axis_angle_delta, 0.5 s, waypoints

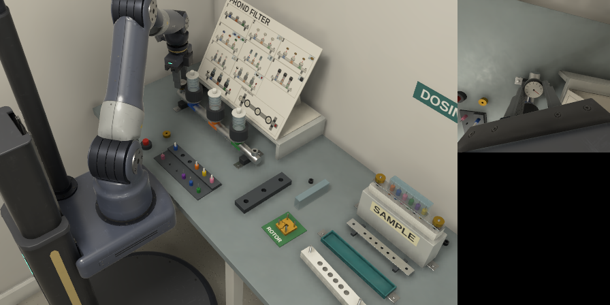R 460 329 888, 0 -1 -100, 88 48 -1, 38. Base. Camera -233 -850 1892, 43 57 -70, 79 -61 -1

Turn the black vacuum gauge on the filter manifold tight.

position: 0.0 -0.1 -0.1; rotation: 0.00 -0.02 -1.00 62.5; gripper: 2.8
base: 0.0 0.0 0.0
